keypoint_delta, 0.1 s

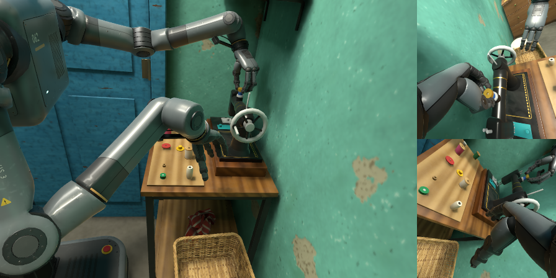R 46 414 567, 34 94 -8, 26 -1 97, 96, tips 17 -13 122, 29 106 123, 6 107 125, -18 107 121. L 153 277 881, -1 100 0, -59 -1 81, 22, tips 18 -27 123, 25 -66 124, 6 -65 123, -13 -41 58. Base. Camera 548, 5 50 86, 100 -10 0

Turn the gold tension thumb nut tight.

R500500500t500500500i500500500m500500500r500500500 L500500500491500482508500515t500498500i500501500m500501500r500500500 B500500500
